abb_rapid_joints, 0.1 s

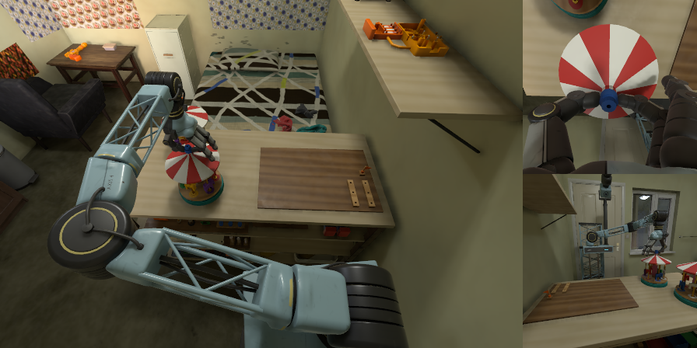R joints -80 77 -92 89 77 91 88, 650 433 252, 0 -1 -100, -14 -99 1, 24, tips 0 -26 158, 30 95 176, 0 21 159, -30 95 177. Torso joints 534. Camera 15 198 898, 61 -5 -79, -8 -100 0
MoveAbsJ [-79.8,77.2,-91.6,89.1,76.6,91.5,88.5], vmax, fine, tool0;
g_MoveTo 23.6;
Set_thumb [0.0,-26.2,158.2];
Set_index [30.3,95.2,175.8];
Set_middle [0.0,20.7,159.4];
Set_ring [-30.3,94.8,176.6];
Set_torso [534.0];

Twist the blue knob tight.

MoveAbsJ [-79.9,77.5,-92.1,89.2,76.9,92.0,99.3], vmax, fine, tool0;
g_MoveTo 8.7;
Set_thumb [0.0,-20.2,155.7];
Set_index [30.3,94.8,175.9];
Set_middle [0.0,12.8,155.5];
Set_ring [-30.3,94.7,176.7];
